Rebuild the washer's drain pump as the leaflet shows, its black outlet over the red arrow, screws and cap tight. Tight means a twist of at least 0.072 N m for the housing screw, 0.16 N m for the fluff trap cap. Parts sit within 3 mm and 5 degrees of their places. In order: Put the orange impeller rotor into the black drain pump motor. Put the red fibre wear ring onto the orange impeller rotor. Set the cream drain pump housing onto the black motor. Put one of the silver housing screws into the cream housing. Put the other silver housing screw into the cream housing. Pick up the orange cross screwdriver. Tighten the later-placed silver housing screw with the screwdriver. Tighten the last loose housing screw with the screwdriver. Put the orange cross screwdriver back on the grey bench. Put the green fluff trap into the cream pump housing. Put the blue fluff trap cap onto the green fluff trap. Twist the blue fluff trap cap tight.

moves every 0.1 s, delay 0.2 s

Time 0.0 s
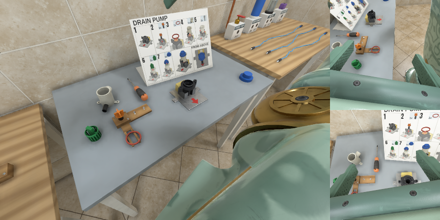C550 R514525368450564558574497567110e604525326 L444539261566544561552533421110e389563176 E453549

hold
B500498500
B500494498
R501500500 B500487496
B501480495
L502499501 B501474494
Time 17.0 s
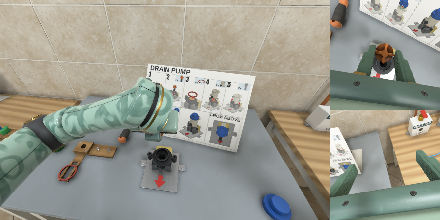C540 R619528301518564575598497479110e637529203 L500584324505589546599500489035e432566310 E508539

L503503495
hold
hold
L497504501
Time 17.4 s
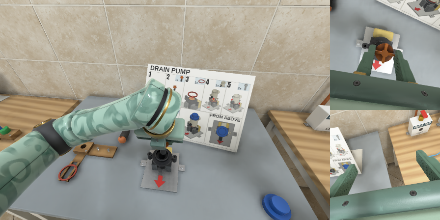C540 R619528301518564575598497479110e637529203 L501585322505591541599500487035e434568310 E508539

L495510501500500501500
L496516501
L499518501
L500519499
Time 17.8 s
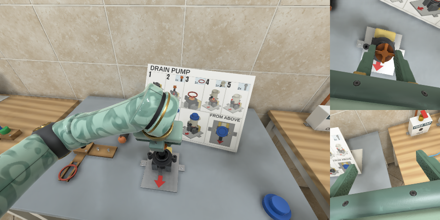C540 R619528301518564575598497480110e637529203 L500590323505591541599501487035e433572308 E508539

L500519499
L499518500
L499514500
L499511499
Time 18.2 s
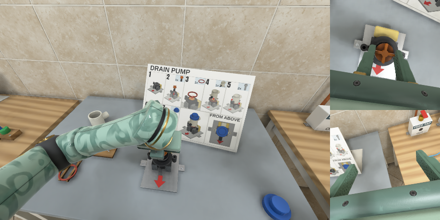C540 R619528301518564575598497480110e637529203 L500599323505591541599500487035e432580304 E508539

L499508499
L500504500
hold
hold
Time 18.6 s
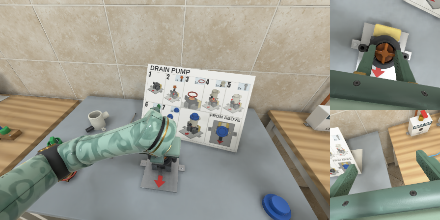C540 R619528301518564575598497479110e637529203 L500602323505591541599500487035e432583302 E508539

L499501500500500501513
hold
hold
hold
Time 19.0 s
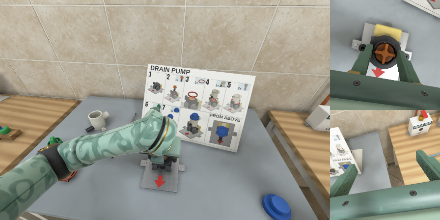C540 R619528301518564575598497479110e637529203 L500602323504591541599501487048e432583302 E508539

L500497499
L500487499
L496477500500500500534
L481477499500503500500
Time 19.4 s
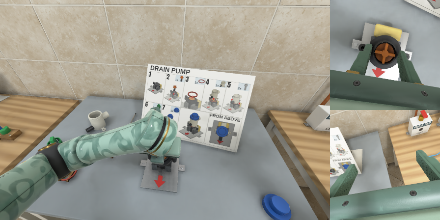C540 R619528301518564575598497479110e637529203 L500598323504591541599501487049e432581304 E508539

L465483497499506500500
L454496496499507500500
L449508495499508500500
L448513495499508500500
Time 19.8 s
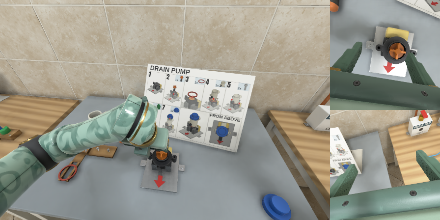C540 R619528301518564575598497480110e637529203 L487593322507591540598501480082e419578302 E508539

L447514495500508500500
L448514495500508500500
L448514495499508501500
L447514495499508501500
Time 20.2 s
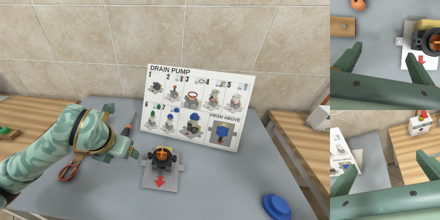C540 R619528301518564575598497480110e637529203 L462599320514591538594499466082e401591281 E508539

L446514495500508501500
L446514495500508502500
L446515495499508502500
L448515495499507501500
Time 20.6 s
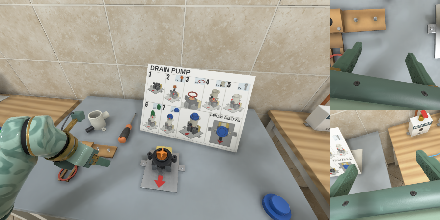C540 R619528301518564575598497480110e637529203 L439605318519592535589500454082e398604257 E508539

L451514495499507501500
L460511495499506501500
L472508496499504501500
L485505498
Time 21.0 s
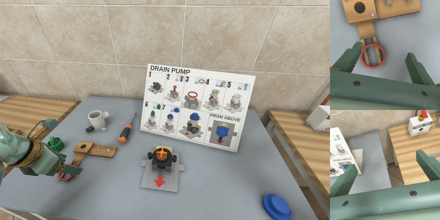C540 R619528301518564575598497480110e637529203 L420610316522592533583499445082e402609245 E508539

hold
hold
hold
L502508500
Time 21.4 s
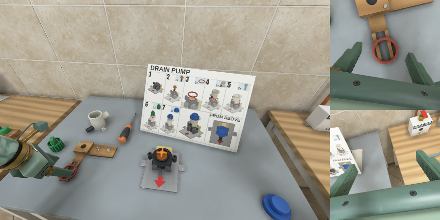C540 R619528301518564575598497480110e637529203 L418611316522592532583499444082e402609244 E508539

L504517501500500501500
L504519501
L502516500
L501509500
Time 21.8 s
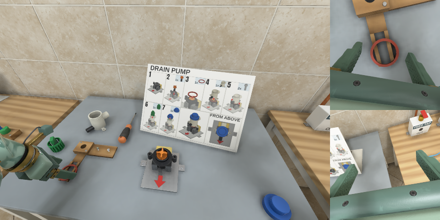C540 R619528301518564575598497479110e637529203 L419618317521592532583500444082e406612242 E508539

L500503500
hold
hold
L500499499500500500460
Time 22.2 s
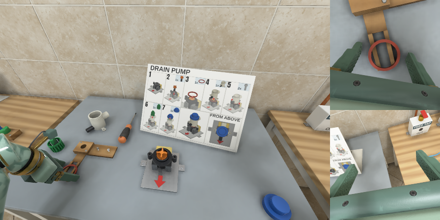C540 R619528301518564575598497479110e637529203 L419619317521592532583500444082e409613241 E508539

L500499499500500500460
L500500500500500500460
L500500500500500500490
L500500500500500500490
